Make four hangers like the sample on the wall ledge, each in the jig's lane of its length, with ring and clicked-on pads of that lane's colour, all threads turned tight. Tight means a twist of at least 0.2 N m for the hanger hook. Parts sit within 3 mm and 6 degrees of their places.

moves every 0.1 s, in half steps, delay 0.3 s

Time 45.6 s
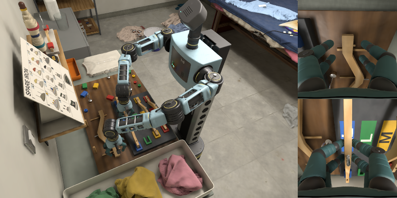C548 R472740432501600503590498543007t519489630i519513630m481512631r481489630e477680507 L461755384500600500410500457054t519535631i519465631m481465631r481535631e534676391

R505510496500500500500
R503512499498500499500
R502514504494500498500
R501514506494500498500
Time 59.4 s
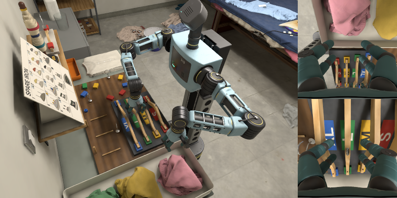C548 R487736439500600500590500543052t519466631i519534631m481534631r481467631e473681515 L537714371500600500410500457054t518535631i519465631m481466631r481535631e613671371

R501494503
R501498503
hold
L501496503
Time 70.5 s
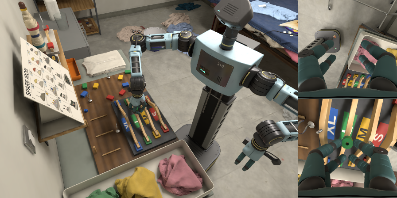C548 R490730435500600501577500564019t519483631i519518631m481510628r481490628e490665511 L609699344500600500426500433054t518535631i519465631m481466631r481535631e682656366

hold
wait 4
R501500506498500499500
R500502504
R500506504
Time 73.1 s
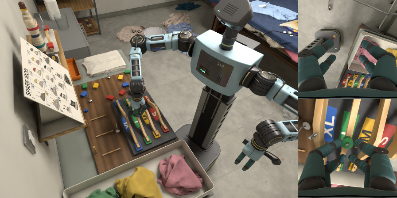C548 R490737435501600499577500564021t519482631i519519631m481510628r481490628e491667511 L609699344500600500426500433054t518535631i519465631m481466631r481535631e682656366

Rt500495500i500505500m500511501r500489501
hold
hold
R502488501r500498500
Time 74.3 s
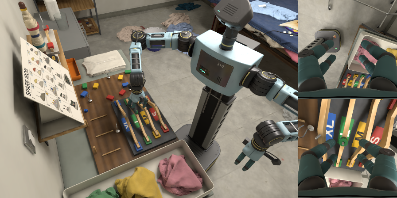C548 R490727442500600498577501564047t519468631i519531631m481531631r481469631e491664520 L609699344500600500426500433054t518535631i519465631m481466631r481535631e682656366

R491530653
R494530652
R494528652
R492528651
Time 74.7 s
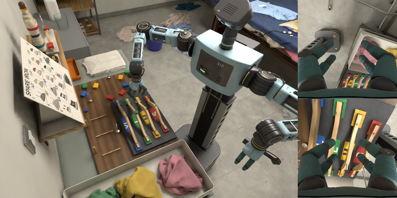C548 R487731471500600499577501564047t519468631i519531631m481531631r481469631e504660548 L609698344500600500426500433054t518535631i519465631m481466631r481535631e682656366

R492528651e593474566
R492530651
R494534648
R495552632
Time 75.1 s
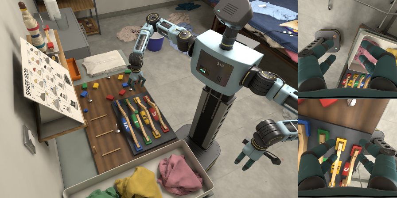C548 R486735494500600499577501564047t519468631i519531631m481531631r481469631e516655560 L609698344500600500426500433054t518535631i519465631m481466631r481535631e682656366

R495576601
R496586566
R499578532
R501554513
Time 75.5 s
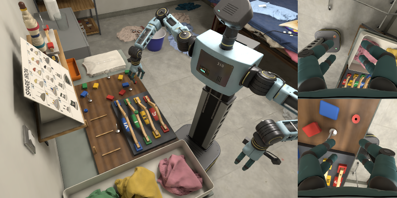C548 R484743522501600499577500564047t519468631i519531631m481531631r481469631e531650569 L609698344500600500426500433054t518535631i519465631m481466631r481535631e681656366

R502528504502500501500
hold
hold
hold
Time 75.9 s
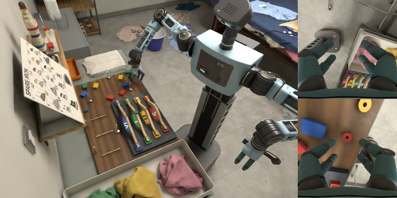C548 R483755528501600499577500564047t519468631i519531631m481531631r481469631e527652567 L609698344500600500426500433054t518535631i519465631m481466631r481535631e681656366

hold
hold
hold
R501498498
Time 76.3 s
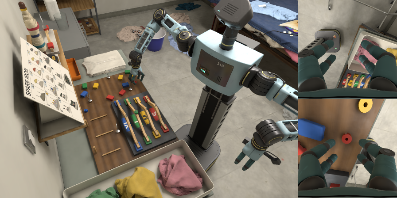C548 R483757528500600500577500564047t519468631i519531631m481531631r481469631e526652567 L609698344500600500426500433054t518535631i519465631m481466631r481535631e681656366

hold
hold
R503500499
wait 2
R502522501t500506500i500494500m500495500r500505500e490512496
R501542503t500512500i500488500m500489500r500511500
R501538503t500512500i500488500m500488501r500511501
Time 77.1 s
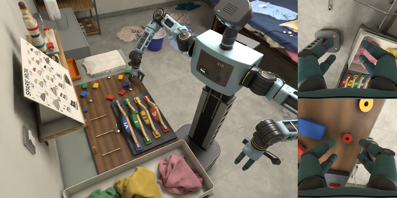C548 R483757528500600500577500564047t519468631i519531631m481531631r481469631e526652567 L609698344500600500426500433054t518535631i519465631m481466631r481535631e681656366

R501522503t500511500i500489500m500489500r500511500
Rt500505500i500494500m500495500r500504500
Rt500503500i500496500m500496500r500505500
Rt500503499i500495498m500496499r500504499
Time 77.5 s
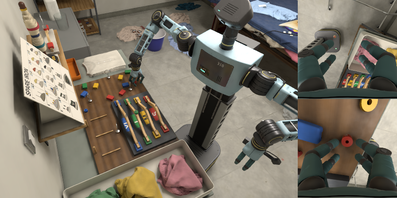C548 R483762528500600500577500564029t519478631i519523631m481523631r481476631e524654566 L609698344500600500426500433054t518535631i519465631m481466631r481535631e681656366

Rt500505498i500491497m500492498r500507498
R502498501i500492497
R502494501t500507498i500491497m500493498r500506498
R502476501
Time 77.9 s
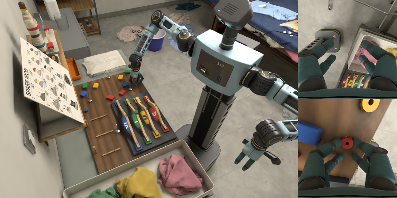C548 R483763528500600500577500564020t519482631i519518632m481517631r481483631e523654565 L609698344500600500426500433054t518535631i519465631m481466631r481535631e681656366

R501454498m500498499
R503420488
R504396474
R506390442e529490514
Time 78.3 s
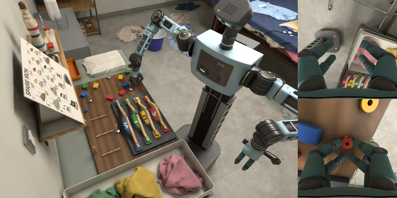C548 R483761528500600500577500564018t519483631i519517631m481509629r481489629e525653566 L609698344500600500426500433054t518535631i519465631m481466631r481535631e681656366

R507400410500498500500e497508498
R508426379
R509452362
R511470351
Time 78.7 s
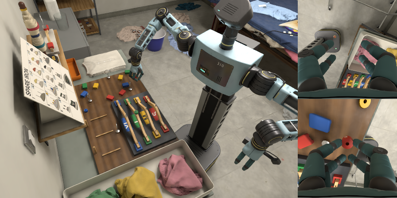C548 R484746524500600500577500564018t519483631i519517631m481509628r481490628e530650569 L609698344500600500426500433054t518535631i519465631m481466631r481535631e681656366

R515476349
R526478351
R539478356
R559478365
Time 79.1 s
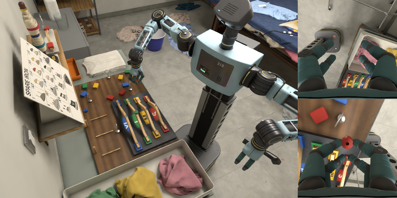C548 R485735501500600501576500565018t519483631i519517631m481509628r481490628e520654564 L609698344500600500426500433054t518535631i519465631m481466631r481535631e681656366

R579478375
R599478388e439520405
R611478402e448516403
R614480416e456516397
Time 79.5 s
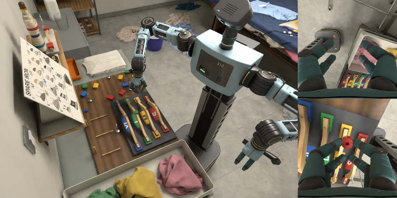C548 R493731473500600501576500565018t519483631i519517631m481509628r481490628e501661544 L609698344500600500426500433054t518535631i519465631m481466631r481535631e682656366

R607486428e464514399
R580502449
R551518468
R525520487
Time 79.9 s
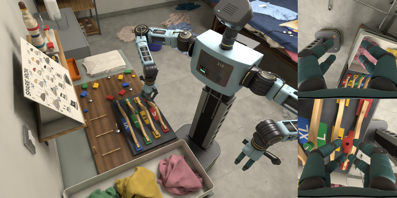C548 R512728455499600501576500565018t519483631i519517631m481509628r481490628e493664526 L609698344500600500426500433054t518535631i519465631m481466631r481535631e682656366

R508512498
hold
hold
hold
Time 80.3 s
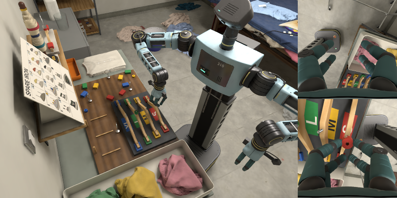C548 R521730449500600500576500565018t519483631i519517631m481509628r481490628e492666520 L609699344500600500426500433054t518535631i519465631m481466631r481535631e682656366

hold
hold
R501500503
hold
hold
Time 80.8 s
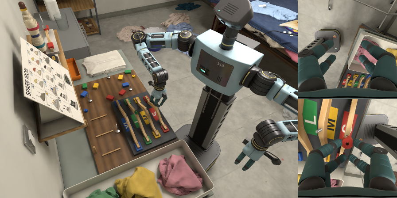C548 R521730450500600500576500565018t519483631i519517631m481509628r481490628e492666520 L609699344500600500426500433054t518535631i519465631m481466631r481535631e682656366

R498502503
R496504502
R496508502
R499510502
R501514503
R501518503
R501522503
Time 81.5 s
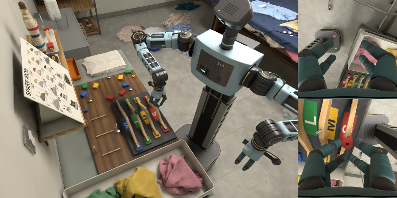C548 R520731450500600500576500565018t519483631i519517631m481509628r481490628e492666520 L609699344500600500426500433054t518535631i519465631m481466631r481535631e682656366

R502524501
R502522501
R501518503
hold
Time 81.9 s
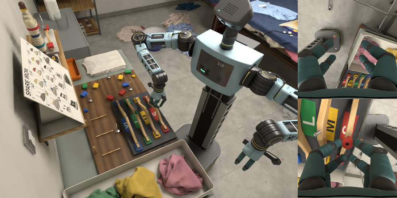C548 R520734450500600500576500565018t519483631i519517631m481509628r481490628e492667520 L609699344500600500426500433054t518535631i519465631m481466631r481535631e682656366

R501504503
hold
hold
Rt500503499i500495499
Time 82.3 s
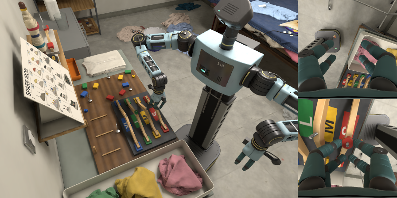C548 R520738450500600500576500565018t519483631i519517631m481509628r481490628e492669519 L609699344500600500426500433054t518535631i519465631m481466631r481535631e682656366

Rt500499500i500499500
Rt500498500i500502500m500502500r500498500
Rt500496500i500504500m500505500r500495500
Rt500490499i500511499m500514501r500487501
Rt500486500i500514499m500519502r500482502
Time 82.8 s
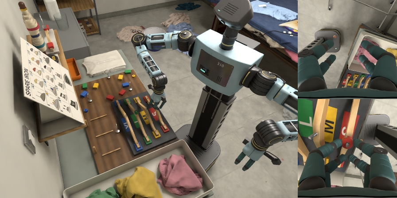C548 R520738450500600500576500565019t519483631i519518631m481509628r481490628e492669519 L609699344500600500426500433054t518535631i519465631m481466631r481535631e682656366

Rt500490500i500510500m500517502r500484502
hold
Rm500506501r500494501
hold
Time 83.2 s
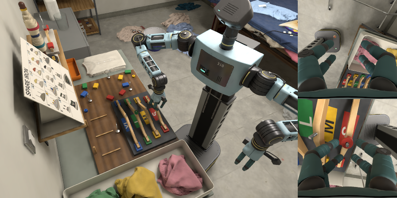C548 R520738450500600500576500565037t519474631i519526631m481519629r481480629e492669519 L609699344500600500426500433054t518535631i519465631m481466631r481535631e682656366

R501486503m500502500
R501464503
R484444514m500501500
R459434535
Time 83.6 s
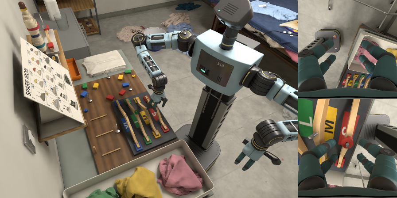C548 R520738450500600500576500565047t519469631i519532631m481530631r481470631e492669519 L609699344500600500426500433054t518535631i519465631m481466631r481535631e682656366

R427446560
R402476580
R390504596
R389520608
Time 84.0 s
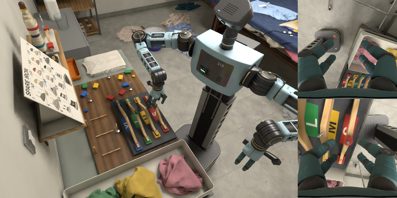C548 R518730451500600500576500565047t519469631i519532631m481531631r481469631e492665524 L609699344500600500426500433054t518535631i519465631m481466631r481535631e682656366

R399524618
R414526628
R436526639
R456526648e585474582
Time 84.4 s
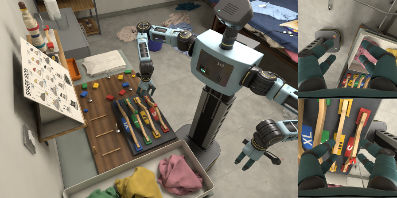C548 R499728466501600500576500565047t519469631i519532631m481531631r481469631e500661542 L609698344500600500426500433054t518535631i519465631m481466631r481535631e682656366

R472524653e593476573
R481524654e594476562
R485524654e589476549
R487526655e582476538
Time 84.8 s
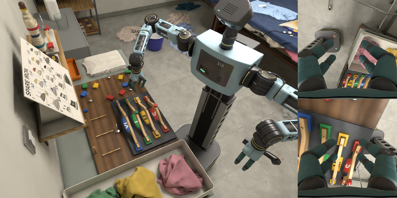C548 R486732490501600500576500565047t519469631i519532631m481531631r481469631e513656558 L609698344500600500426500433054t518535631i519465631m481466631r481535631e682656366

R487528655e573476530
R490530654e564482522
R491544638e537492512
R492572611e503508502
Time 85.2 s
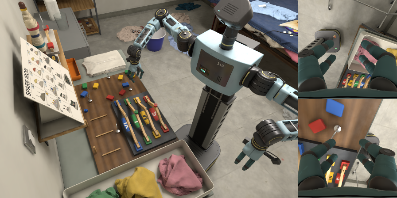C548 R482737517500600499576500565047t519469631i519532631m481531631r481469631e530652569 L609698344500600500426500433054t518535631i519465631m481466631r481535631e681656366

R495584572
R497580538
R499558513
R502530501
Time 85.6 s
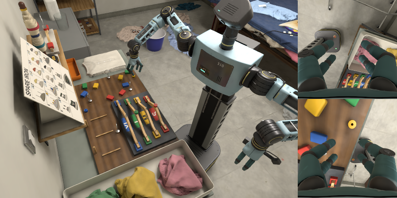C548 R480745541500600499576500565047t519469631i519532631m481531631r481469631e538650572 L609698344500600500426500433054t518535631i519465631m481466631r481535631e681656366

R503510499
hold
hold
hold
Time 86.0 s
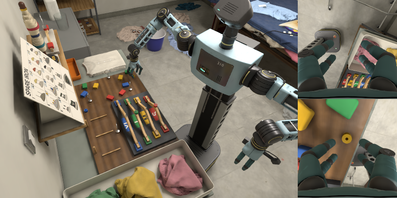C548 R479757546500600500576500565047t519469631i519532631m481531631r481469631e533652570 L609698344500600500426500433054t518535631i519465631m481466631r481535631e682655366

hold
R501500498
hold
R502500497
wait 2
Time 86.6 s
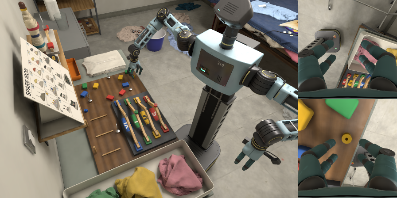C548 R480757546500600500576500565047t519469631i519532631m481531631r481469631e533652570 L609698344500600500426500433054t518535631i519465631m481466631r481535631e682655366

hold
R501522503t500506500i500494500m500494500r500506500
R501540503t500512500i500488500m500488500r500512500
R501538503t500512500i500488500r500512500
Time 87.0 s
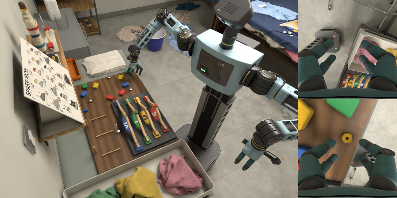C548 R480757545500600500576500565047t519469631i519532631m481531631r481469631e532652570 L609698344500600500426500433054t518535631i519465631m481466631r481535631e682655366

hold
Rt500503499i500493498m500494498r500506498
Rt500503500i500495500m500496500r500504500
Ri500496499m500497499r500504499
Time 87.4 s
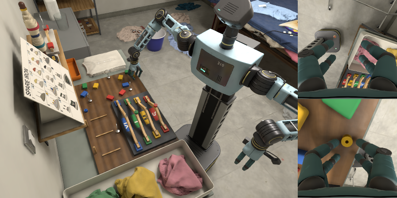C548 R480762546500600500576500565029t519478631i519523631m481523631r481477631e529653568 L609698344500600500426500433054t518535631i519465631m481466631r481535631e682655366

R502500501t500505499i500492498m500494499r500507498
hold
R502496501t500506498i500491497m500494498r500506498
R503478499m500496499
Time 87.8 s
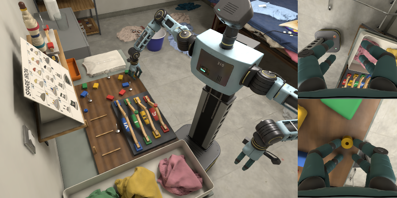C548 R479763546500600500576500565020t519482631i519518631m481517630r481483631e529653568 L609698344500600500426500433054t518535631i519465631m481466631r481535631e682655366

R502456497e532494513
R505428482
R511410460
R518412424
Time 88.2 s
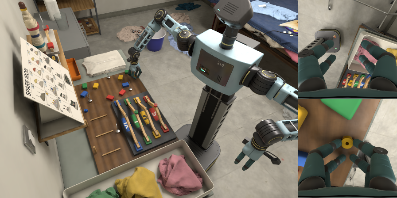C548 R479762546500600500576500565019t519483631i519517631m481512629r481489628e529653569 L609698344500600500426500433054t518535631i519465631m481466631r481535631e682655366

R523430392
R527452371e475506491
R529466360e456518484
R529470357
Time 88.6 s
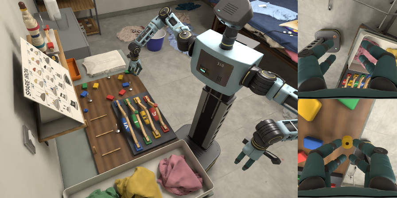C548 R481748540499600500576500565018t519483631i519517631m481510629r481490628e536650571 L609698345500600500426500433054t518535631i519465631m481466631r481535631e681656366

R531472357
R533472358
R535472359
R535472359
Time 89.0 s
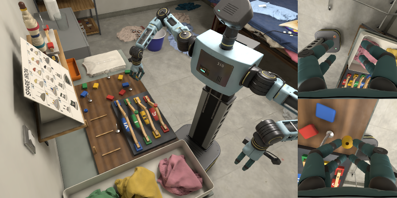C548 R486740513500600501576500565018t519483631i519517631m481510629r481490628e526653567 L609698344500600500426500433054t518535631i519465631m481466631r481535631e681656366

R535472362
R537472360
R538472361
R541472360e419520380
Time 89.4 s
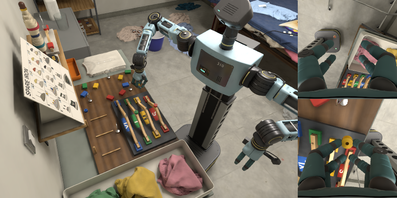C548 R492735488500600501576500565018t519483631i519517631m481510629r481490628e510658556 L609698344500600500426500433054t518535631i519465631m481466631r481535631e681656366

R542472363
R541474372
R538478384
R527496416
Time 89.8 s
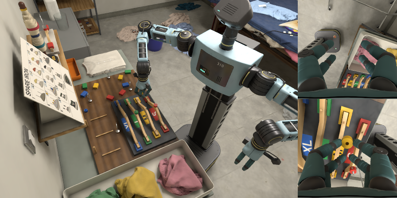C548 R498731466500600501576500565018t519483631i519517631m481510629r481490628e499662541 L609698344500600500426500433054t518535631i519465631m481466631r481535631e682656366

R518514450
R508518479
hold
hold
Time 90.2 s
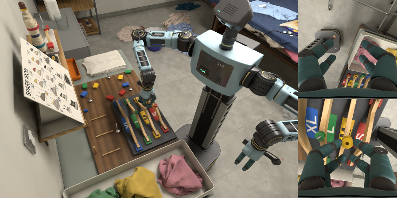C548 R505728445500600501576500565018t519483631i519517631m481510629r481490628e491663520 L609699344500600500426500433054t518535631i519465631m481466631r481535631e682656366

hold
R501500503
hold
hold
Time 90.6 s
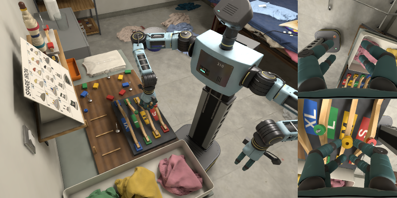C548 R506730442500600500576500565018t519483631i519517631m481510629r481490628e491665517 L609698344500600500426500433054t518535631i519465631m481466631r481535631e682656366

R500500504
R501500506
hold
hold
hold
